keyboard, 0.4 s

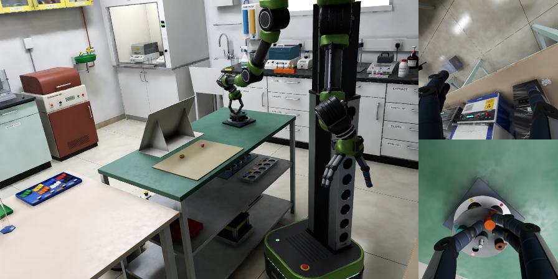R 117 749 2355, 0 100 0, -100 0 4, 11, tips 0 -14 145, 12 14 146, -12 14 146. L 384 581 984, -12 93 -35, 97 19 16, 126, tips 0 75 145, 12 -74 147, -12 -74 147. Base. Camera 848, -4 37 93, 100 9 0

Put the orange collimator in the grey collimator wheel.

R> f2 z5 thumb 0 -9 2 index 0 9 3 middle 0 6 1
